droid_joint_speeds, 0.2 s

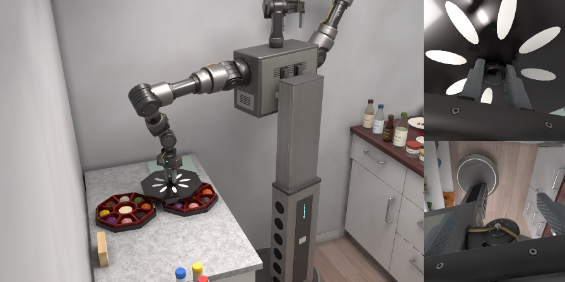R joints 8 144 55 128 -76 77 166, 230 -274 1538, 0 0 -100, 0 -100 0, 110. L joints 44 90 -99 125 -41 -28 48, 195 499 949, 0 0 -100, 90 44 0, 27. Torso joints 938. Base. Camera -1351 1306 1936, 75 -51 -42, -57 -82 -3

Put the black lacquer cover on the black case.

[0.00, 0.00, 0.00, 0.00, 0.00, 0.00, 0.00, 0.00, -0.38, 0.05, -0.29, 0.38, 0.61, -0.51, -0.16, 1.00, 0.000, 0.000, 0.000, 0.00]
